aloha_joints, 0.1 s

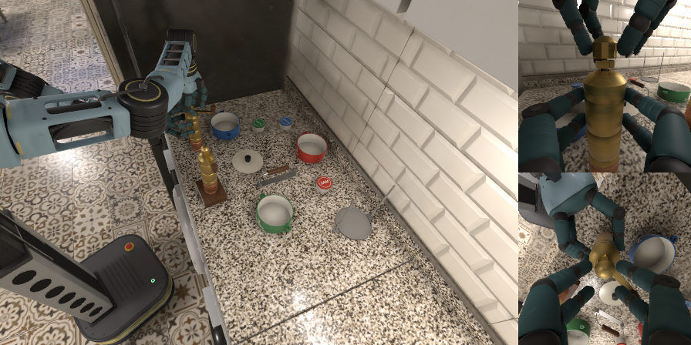R joints 75 14 -82 62 -105 87 -150, 563 -71 209, 0 0 -100, 95 30 0, 27, tips 19 -22 131, 19 22 131, -19 21 130, -19 -21 130. L joints 20 12 -54 64 19 21 96, 554 -53 133, 72 -69 1, -69 -72 0, 40, tips 19 28 130, 19 -29 131, -19 -29 131, -19 28 131. Torso joints 916. Base. Camera 192 -730 813, 45 41 -79, 72 -69 5
[0.352, 0.215, -0.938, 1.125, 0.329, 0.373, 1.672, 0.36, 0.019, 0.028, 0.130, 0.019, -0.029, 0.131, -0.019, -0.029, 0.131, -0.019, 0.028, 0.131, 1.317, 0.248, -1.425, 1.088, -1.830, 1.526, -2.617, 0.24, 0.019, -0.022, 0.131, 0.019, 0.022, 0.131, -0.019, 0.021, 0.130, -0.019, -0.021, 0.130, 0.916, 0.000, 0.000, 0.000]

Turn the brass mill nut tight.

[0.353, 0.211, -0.941, 1.111, 0.329, 0.380, 1.675, 0.23, 0.019, 0.004, 0.122, 0.019, 0.011, 0.111, -0.019, 0.012, 0.111, -0.019, -0.011, 0.112, 1.320, 0.249, -1.426, 1.084, -1.826, 1.526, -2.656, 0.11, 0.019, -0.013, 0.128, 0.019, 0.008, 0.127, -0.019, 0.008, 0.126, -0.019, -0.008, 0.126, 0.916, 0.000, 0.000, 0.000]
